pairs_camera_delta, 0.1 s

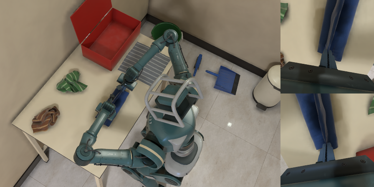R -108 -28 1933, -31 42 85, -83 -55 -4, 3. L -214 127 1843, -22 25 94, 82 57 4, 2. Base. Camera 1758, 7 -47 -88

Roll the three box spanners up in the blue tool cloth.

R: position x=+15 y=+8 z=-2 rotation rx=+0.4 ry=-0.7 rz=+0.4 grip=+3 | L: position x=+14 y=+9 z=-2 rotation rx=+0.1 ry=-0.6 rz=+0.3 grip=+3 | base forward=+0 left=+0 turn_left=+0.0
